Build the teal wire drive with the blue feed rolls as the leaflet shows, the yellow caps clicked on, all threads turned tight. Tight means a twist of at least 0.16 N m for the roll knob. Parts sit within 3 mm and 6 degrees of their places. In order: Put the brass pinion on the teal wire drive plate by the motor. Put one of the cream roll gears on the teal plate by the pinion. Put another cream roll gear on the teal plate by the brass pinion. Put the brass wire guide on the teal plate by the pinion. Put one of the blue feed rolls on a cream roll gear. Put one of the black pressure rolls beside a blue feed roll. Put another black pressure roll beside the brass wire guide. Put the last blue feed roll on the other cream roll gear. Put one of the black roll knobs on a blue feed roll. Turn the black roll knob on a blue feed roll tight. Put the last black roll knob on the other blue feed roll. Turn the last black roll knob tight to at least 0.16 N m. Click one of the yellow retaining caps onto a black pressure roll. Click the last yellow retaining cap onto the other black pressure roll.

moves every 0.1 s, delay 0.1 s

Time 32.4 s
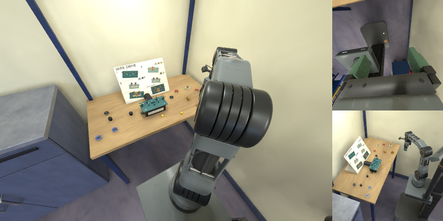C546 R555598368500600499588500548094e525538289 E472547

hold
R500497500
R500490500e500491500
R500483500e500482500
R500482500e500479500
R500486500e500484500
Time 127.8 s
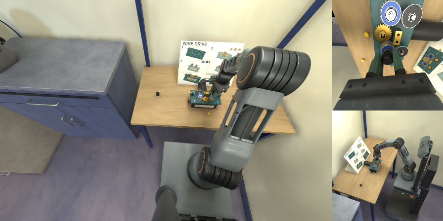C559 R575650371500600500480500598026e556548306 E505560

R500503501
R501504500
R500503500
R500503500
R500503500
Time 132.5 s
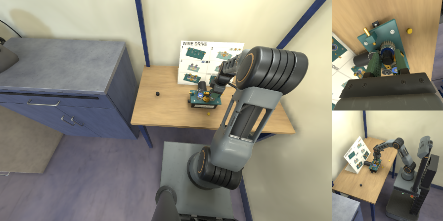C559 R575652371500600500482500402035e557549307 E505560

R500500500500445500500
R500500500500445500500
R500500500500446500500
R500500500500446500500
R500500500500445500500
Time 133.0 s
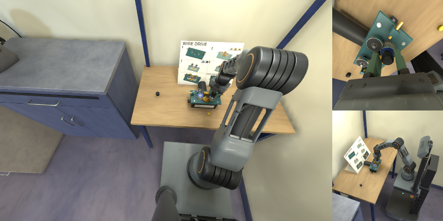C559 R575652371499600500576500435035e557549307 E505560

R500500500500445500500
R500500500500446499500
R500500500500445499500
R500500500500445500500
R501500500500446500500
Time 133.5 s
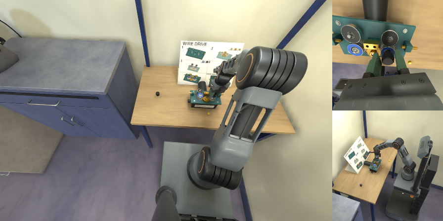C559 R575652371500600499594500533035e557549307 E505560

R501500500500446500500
R500499500500446500500
R500499500500445500500
R500500500500445500500
R500500500500446500500
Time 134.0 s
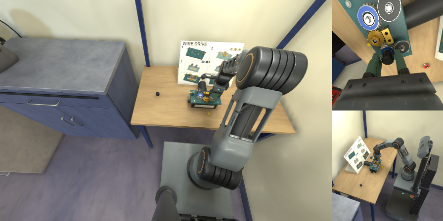C559 R576652371500600499519501598035e557549307 E505560

R500500500501445500500
R500500500501445500500
R500500500500445500500
R500500500500448500485
R500500500500466500500
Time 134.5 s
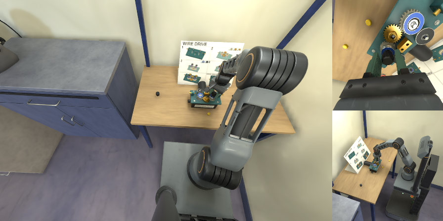C559 R576652371500600500425500566035e557549307 E505560

R500500500500485500500
R500500500500495500500
hold
hold
R500500500500500500493
R500500500500500500504
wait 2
R500500500500523500500
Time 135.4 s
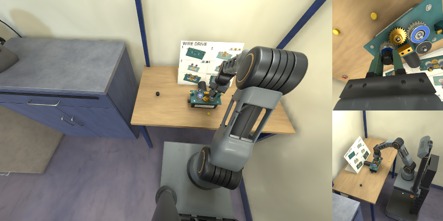C559 R576652371500600500412500547026e557549307 E505560

R500500500500546500500
R500500500500554500500
R500500500500554500500
R500500500500554500500
R500500500500554500500
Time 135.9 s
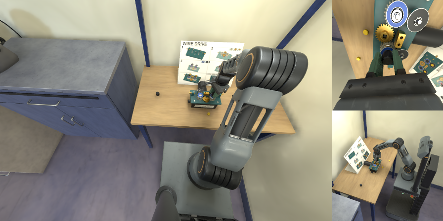C559 R576652371500600500478500598026e557549307 E505560

R500500500500555500500
R500500500500555500500
R500500500500554500500
R500500500500555501500
R500500500500555501500
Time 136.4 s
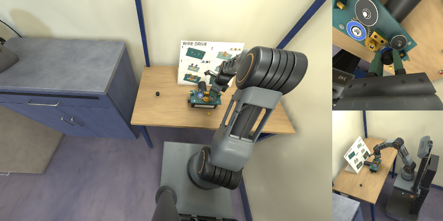C559 R576652371500600500573500568026e557549307 E505560

R500500500500554500500
R500500500500555501500
R500500500500555501500
R500500500500555501500
R500500500500554501500
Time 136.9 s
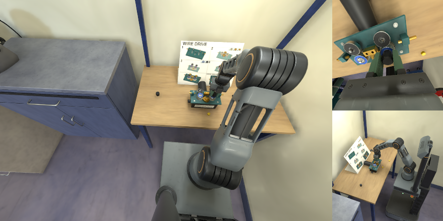C559 R576652371500600500596500470026e557549307 E505560

R500500500500554501500
R500500500500555501500
R500500500500555501500
R500499500500555501500
R500499500501555500500
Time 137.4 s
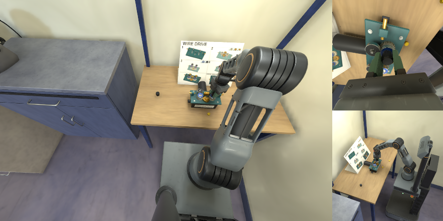C559 R576652371500600499523500403026e557549307 E505560

R500499500501555500500
R500499500500554501500
R500499500500554500500
R500499500500555500500
R500499500500554500500
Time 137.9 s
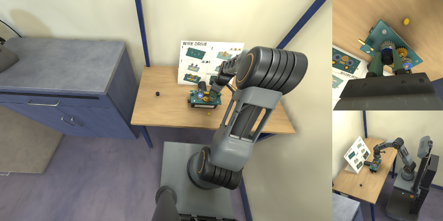C560 R576652371500600500427500431026e557549307 E505560

R500499500500554500500
R500499500500551500510
R500499500500535500509
R500499500500516500500
R500499500500505500500
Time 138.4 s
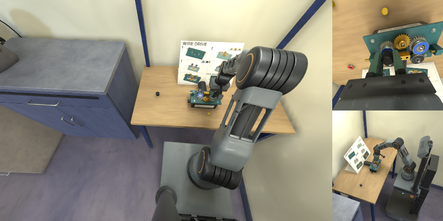C559 R576652371500600500400500508031e557549307 E505560

hold
hold
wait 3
R500500500500477500500
R500500500501454500500
R500500500501446500500
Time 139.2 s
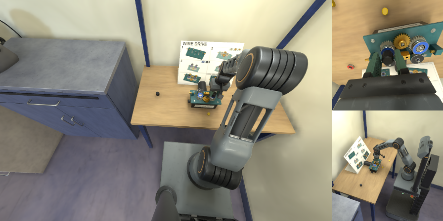C559 R575652371500600500400500495035e557549307 E505560

R500500500500446500500
R500500500500445500500
R500500500500445500500
R500500500500446499500
R500500500500445499500
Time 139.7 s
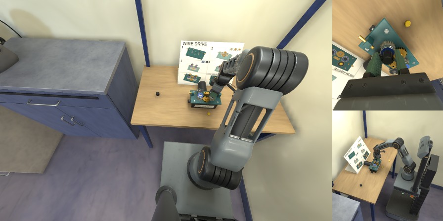C559 R575652371499600500453500412035e557549307 E505560

R500500500500445500500
R500500500500446500500
R500500500500446500500
R500500500500445500500
R500500500500445500500
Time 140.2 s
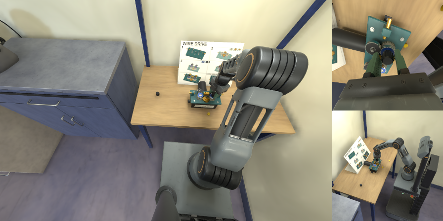C559 R575652371500600500553500415035e557549307 E505560

R500500500500446500500
R500500500500445500500
R500500500500445500500
R500500500500446500500
R500500500500445499500
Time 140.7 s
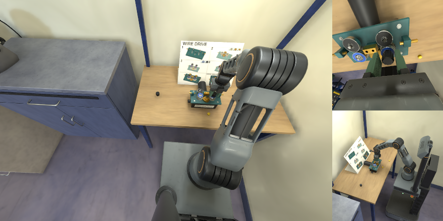C559 R575652371499600499600501503035e557549307 E505560

R500500500500445499500
R500499500500446500500
R500499500500446500500
R501500500500446500500
R500500500500445500500
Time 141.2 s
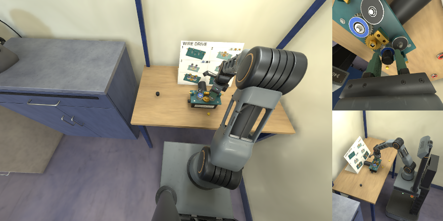C559 R575652371500600499548501588035e557549307 E505560

R500500500500446500500
R500500500500446500500
R500500500500445500500
R500500500501445500500
R500500500501449500485
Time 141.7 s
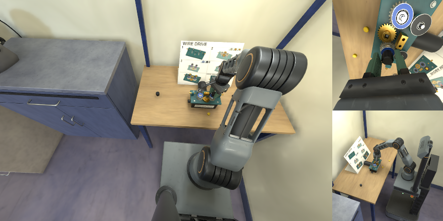C559 R575652371500600499448501585035e557549307 E505560

R500500500500466500500
R500500500500485500500
R500500500500495500500
hold
hold
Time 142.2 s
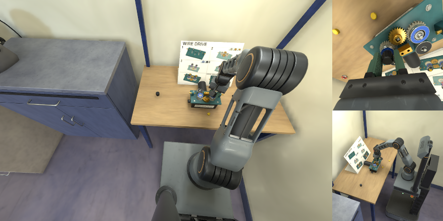C559 R576652371500600500411500546027e557549307 E505560

hold
R500500500500500500493
R500500500500500500504
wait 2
R500500500500523500500
R500500500500546500500
R500500500500554500500
R500500500500555500500
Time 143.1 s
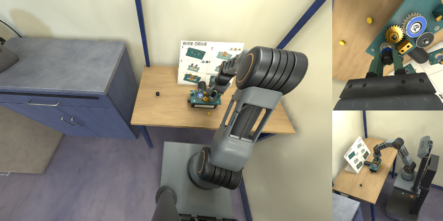C559 R576652371500600500432500573026e557549307 E505560

R500500500500554500500
R500500500500554501500
R500500500500555501500
R500500500500555501500
R500500500500555501500
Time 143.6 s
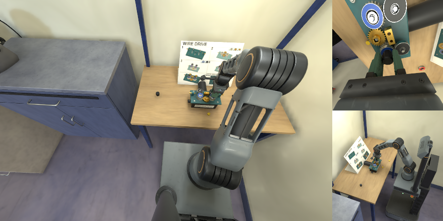C559 R576652371500600500529500596026e557549307 E505560

R500499500500555500500
R500499500500554500500
R500499500500555501500
R500499500500555501500
R500499500500555501500
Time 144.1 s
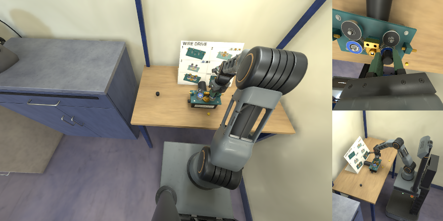C560 R576652371500600499597500523026e557549307 E505560

R500499500500554501500
R500499500500555501500
R500499500500555501500
R500499500500555501500
R500499500500555501500
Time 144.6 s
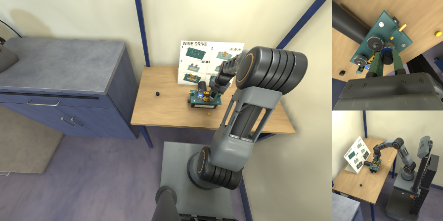C560 R576652371500600499569500427026e557549307 E505560

R500499500501555500500
R500499500501555500500
R500499500500554501500
R500499500501554500500
R500499500501554500500
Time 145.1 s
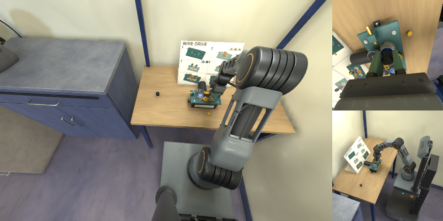C560 R576652371500600499471499404026e557549307 E505560

R500499500500555500500
R500499500500555500500
R500499500501555500500
R500499500500551500510
R500499500500534500509
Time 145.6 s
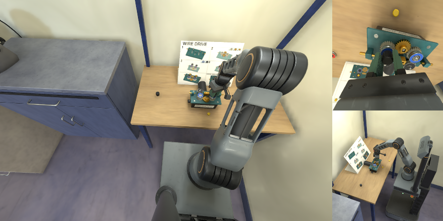C560 R576652371500600500403500477026e557549307 E505560

R500499500501516500500
hold
R500500500500501500500
hold
hold
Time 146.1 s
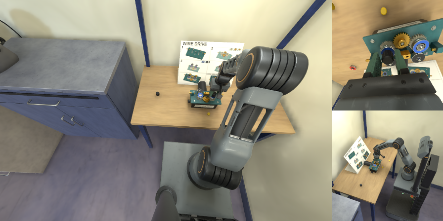C559 R576652371500600500400500510035e557549307 E505560

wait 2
R500500500500477500500
R500500500500454500500
R500500500500446500500
R500500500500445500500
R500500500500445500500
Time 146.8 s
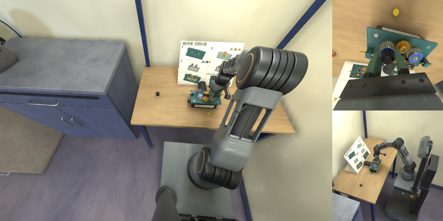C559 R575652371500600500410500456035e557549307 E505560

R500500500500445500500
R500500500500445500500
R500499500500446500500
R500499500500445500500
R500500500501445500500
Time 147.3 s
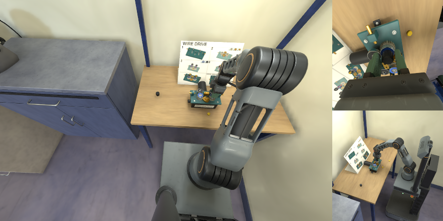C559 R575652371499600500493500400035e557549307 E505560

R500500500501446500500
R500500500500446499500
R500500500500445499500
R500500500500445500500
R501500500500446500500
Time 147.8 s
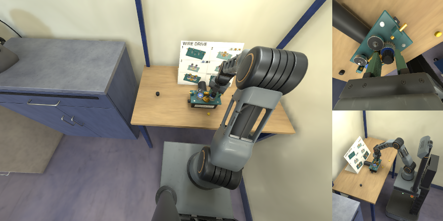C559 R575652371500600500583500444035e557549307 E505560

R500500500500446500500
R500500500500446500500
R500500500500445500500
R500500500500445499500
R500500500500445499500
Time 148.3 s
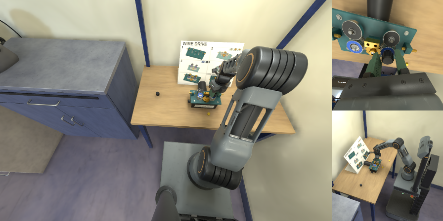C559 R576652371499600499590501543035e557549307 E505560

R500500500500446500500
R500500500500445500500
R500500500500445500500
R500500500500446500500
R500500500500446500500
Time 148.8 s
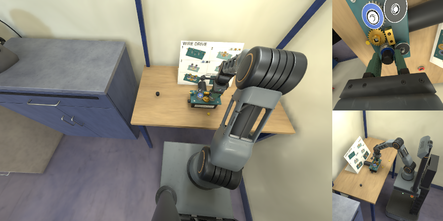C559 R575652371500600499507501600035e557549307 E505560

R500500500500445500500
R500499500501446500500
R500499500501449500485
R500500500500466500500
R500501500500483500500
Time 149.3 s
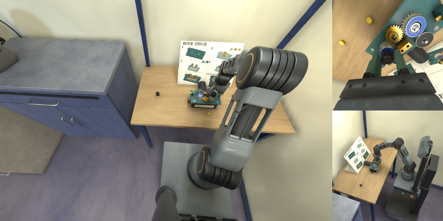C559 R575652371500600500419500559035e557549307 E505560

hold
R500500500
R500500500500500500500
R500500500500500500493
R500500500500500500504
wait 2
R500500500500523500500
R500500500500547500500
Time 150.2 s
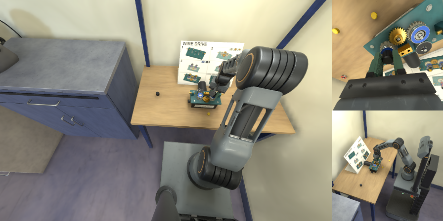C559 R576652371500600500411500546026e557549307 E505560

R500500500500554500500
R500500500500555500500
R500500500500555500500
R500500500500554501500
R500500500500554501500
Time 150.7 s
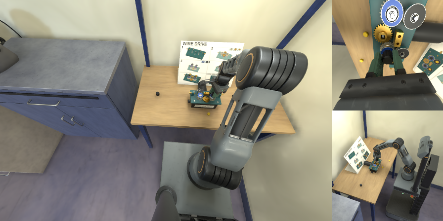C559 R576652371500600500488500599026e557549307 E505560

R500500500500555500500
R500500500500555500500
R500500500500555501500
R500500500500555501500
R500499500500554500500
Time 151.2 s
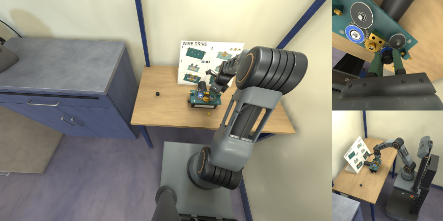C559 R576652371500600500580500560026e557549307 E505560

R500499500500554501500
R500499500500555501500
R500499500500555501500
R500499500500555501500
R500499500500555501500
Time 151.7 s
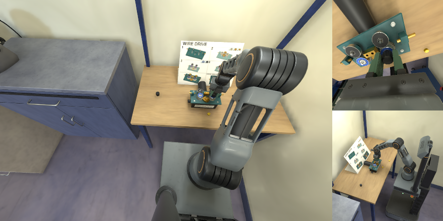C560 R576652371500600500592500461026e557549307 E505560

R500499500500555501500
R500499500500554501500
R500499500500554501500
R500499500500555500500
R500499500500555500500
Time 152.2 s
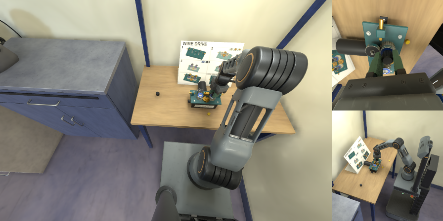C560 R576652371500600500513500401026e557549307 E505560

R500499500501555500500
R500499500501554500500
R500499500500554500500
R500499500500555500500
R500499500500554500500
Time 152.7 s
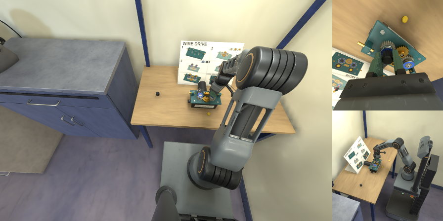C560 R575652371500600500421500439026e557549307 E505560

R500499500500552500510
R500499500500535500509
R500499500500516500500
R500499500500505500500
hold
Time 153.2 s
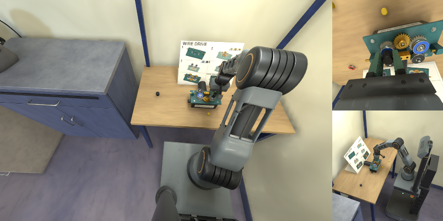C560 R575652371500600500400500509026e557549307 E505560

hold
hold
hold
hold
R500500500500478500500
R500500500500455500500
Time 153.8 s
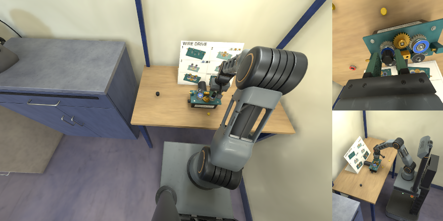C559 R576652371500600500400500505035e557549307 E505560

R500500500500447500500
R500500500500447500500
R500500500501446500500
R500500500501446500500
R500499500500447500500
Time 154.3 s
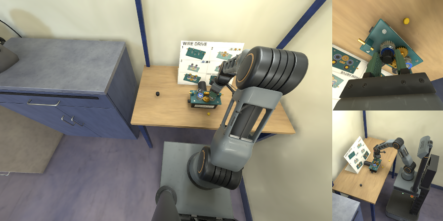C559 R575652371500600501443500418035e557549307 E505560

R500500500500447500500
R500500500500446500500
R500500500500447499500
R500500500500446499500
R500500500500447500500
